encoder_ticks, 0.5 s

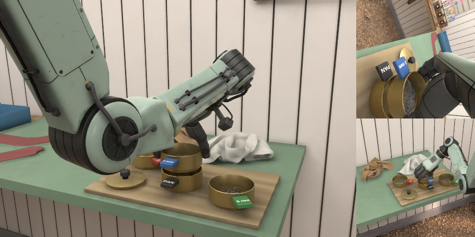R joints 16 16 88 45 -99 -121, 607 -8 100, 46 12 -88, -26 97 0, 98, tips 20 -1 150, 27 116 150, 5 115 150, -16 112 145. Torso joints 748. Camera -139 -342 397, 88 40 -25, 41 -91 -2
2233,2232,3053,2565,917,671,98,20,-1,150,27,116,150,5,115,150,-16,112,145,748

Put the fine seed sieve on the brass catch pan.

2234,2232,3032,2564,927,651,83,20,14,151,27,105,151,5,110,150,-16,112,145,748
